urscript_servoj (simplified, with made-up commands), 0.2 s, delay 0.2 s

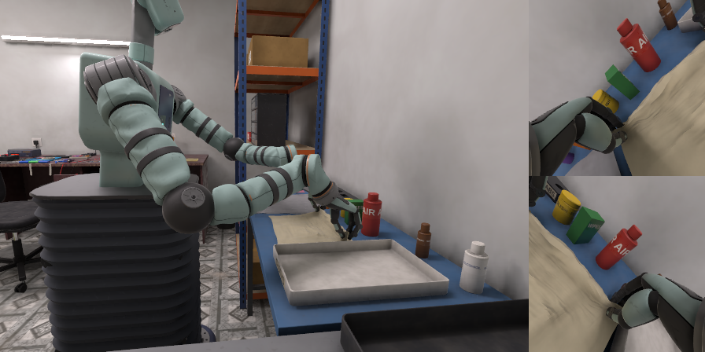R joints 32 34 -22 94 43 -80 55, 573 -241 31, 7 0 -100, 100 0 7, 0, tips 13 37 102, 18 49 104, 3 50 104. L joints 59 11 -54 72 37 -88 91, 577 -32 32, 7 0 -100, -100 1 -7, 0, tips 13 -37 102, 17 -49 104, 3 -48 103. Torso joints 244. Base. Camera 278 -865 308, 14 97 -19, 99 -14 1
right: servoj([0.5572, 0.5920, -0.3847, 1.6453, 0.7429, -1.3987, 0.9681])
right: rq_move(255)
right: set_thumb([0.013, 0.037, 0.102])
right: set_index([0.018, 0.049, 0.104])
right: set_middle([0.003, 0.050, 0.104])
left: servoj([1.0340, 0.1859, -0.9445, 1.2586, 0.6467, -1.5319, 1.5831])
left: rq_move(255)
left: set_thumb([0.013, -0.037, 0.102])
left: set_index([0.017, -0.049, 0.104])
left: set_middle([0.003, -0.048, 0.103])
set_torso([0.244])
set_base([0.000, 0.000, 0.0000])

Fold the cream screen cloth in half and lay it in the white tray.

right: servoj([0.5556, 0.6057, -0.3620, 1.7099, 0.7562, -1.4438, 0.9913])
right: set_thumb([0.014, 0.045, 0.100])
right: set_index([0.017, 0.042, 0.102])
right: set_middle([0.003, 0.048, 0.104])
left: servoj([1.0294, 0.1990, -0.9209, 1.3400, 0.6434, -1.6060, 1.6075])
left: set_thumb([0.014, -0.042, 0.100])
left: set_index([0.017, -0.043, 0.102])
left: set_middle([0.003, -0.047, 0.103])
set_base([0.000, 0.000, 0.0001])
